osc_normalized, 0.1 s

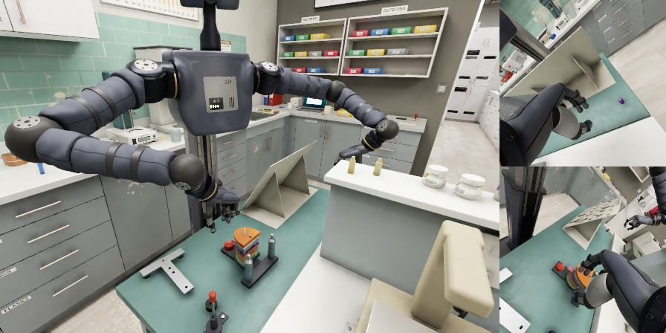R 386 -156 174, 2 0 -100, -41 91 0, 39, tips 15 20 124, 23 74 125, 6 74 125, -10 40 66, -21 39 59. L 361 439 171, 0 -1 -100, 90 44 0, 23, tips 15 -28 124, 24 -66 126, 6 -66 125, -10 -40 66, -21 -39 59. Base. Camera 867 -377 566, -77 51 -39, 55 84 1

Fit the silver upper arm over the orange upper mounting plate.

[-0.004, -0.049, -0.013, -0.002, 0.001, -0.228, 0.16, 0.000, 0.000, 0.000, 0.000, 0.000, 0.000, 0.000, 0.000, 0.000, 0.000, 0.000, 0.000, 0.000, 0.000, 0.000, 0.000, 0.000, 0.000, 0.000, 0.000, 0.000, 0.52, 0.000, 0.000, 0.000, 0.000, 0.000, 0.000, 0.000, 0.000, 0.000, 0.000, 0.000, 0.000, 0.000, 0.000, 0.000, 0.000, 0.000, 0.000]
